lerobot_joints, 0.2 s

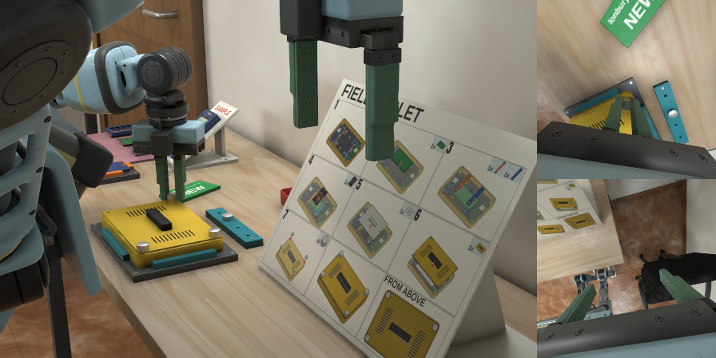R joints 45 132 18 102 138 -103 22, 364 -404 1102, -1 -1 -100, 0 -100 1, 110. L joints 113 67 -68 117 89 -101 100, 462 343 812, 0 1 -100, 78 -63 -1, 16. Torso joints 253. Base. Camera 21 -1011 1283, 40 87 -31, 90 -43 -3
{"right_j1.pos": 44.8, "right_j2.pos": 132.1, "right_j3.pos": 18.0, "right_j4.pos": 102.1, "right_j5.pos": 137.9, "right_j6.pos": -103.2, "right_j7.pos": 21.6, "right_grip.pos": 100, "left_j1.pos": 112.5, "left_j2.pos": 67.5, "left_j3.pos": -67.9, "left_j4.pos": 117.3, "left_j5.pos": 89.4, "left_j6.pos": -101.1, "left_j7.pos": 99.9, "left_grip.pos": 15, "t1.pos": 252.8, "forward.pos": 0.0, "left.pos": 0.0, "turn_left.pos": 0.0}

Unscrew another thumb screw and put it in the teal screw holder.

{"right_j1.pos": 44.7, "right_j2.pos": 132.1, "right_j3.pos": 18.0, "right_j4.pos": 102.2, "right_j5.pos": 137.9, "right_j6.pos": -103.1, "right_j7.pos": 21.7, "right_grip.pos": 100, "left_j1.pos": 112.0, "left_j2.pos": 67.4, "left_j3.pos": -67.2, "left_j4.pos": 117.1, "left_j5.pos": 89.6, "left_j6.pos": -101.5, "left_j7.pos": 127.3, "left_grip.pos": 9, "t1.pos": 253.3, "forward.pos": 0.0, "left.pos": 0.0, "turn_left.pos": 0.0}
